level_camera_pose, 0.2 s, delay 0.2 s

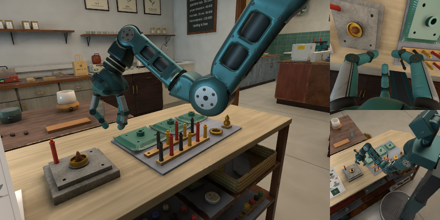R -158 209 549, -1 100 0, 95 1 31, 36, tips 0 -26 152, 23 13 152, -23 13 152. Base. Camera 360, -1 30 95, 100 4 0
R460552387499600500595501531036t500500500i500500500m500500500 B500500500

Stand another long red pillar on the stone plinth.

R486555392500600500596500528037t500501500i501500500
